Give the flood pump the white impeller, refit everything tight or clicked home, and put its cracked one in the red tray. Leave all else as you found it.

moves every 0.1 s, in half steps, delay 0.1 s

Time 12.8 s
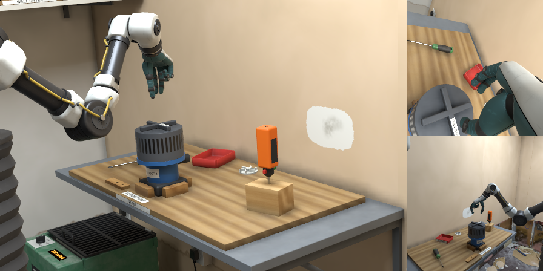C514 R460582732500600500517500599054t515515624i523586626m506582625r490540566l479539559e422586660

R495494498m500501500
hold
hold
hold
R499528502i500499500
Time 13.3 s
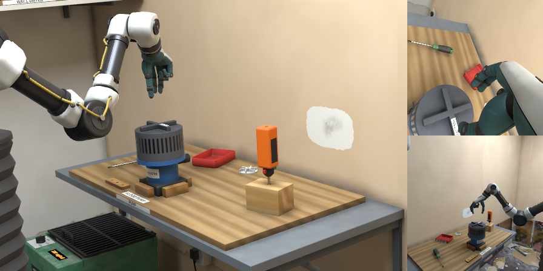C514 R459582732500600500517500599060t515510624i523584625m506584625r490540567l479539560e422586660

R499560502500498500500t500501500r500500499
R499588502t500506500i500497500m500498500l500500499
R501590503t500503500i500497500m500497500l500499500
R499574502t500511499i500494500m500495499r500500499l500500499
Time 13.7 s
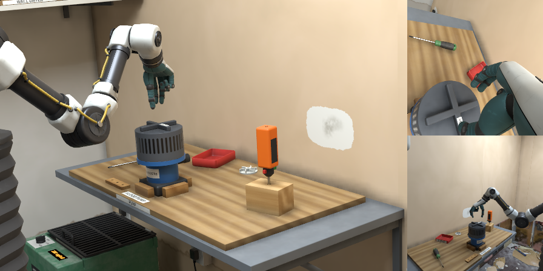C514 R460595732500600500516500599055t515512624i523582625m506583625r490540566l479539559e419592655

R497550501t500501500i500497500m500497500r500500501l500500501
R496528498t500507500i500497500m500497500r500500499l500500499
R496518498t500503500i500495500m500496501r500500501l500500501
Rm500496500
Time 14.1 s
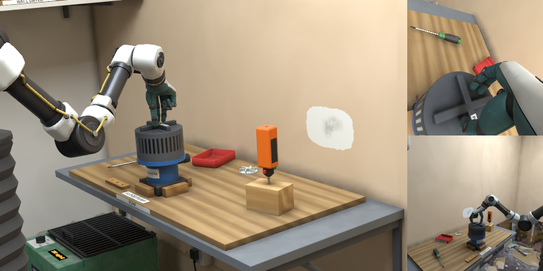C514 R460604732500600500516500599047t515517624i523579625m506579625r490540566l479539560e417594653

R498500499t500503500i500495500m500495500
Rt500503500i500495500m500495500
Ri500495500m500495500
Rt500503500i500495500m500495500l500500499
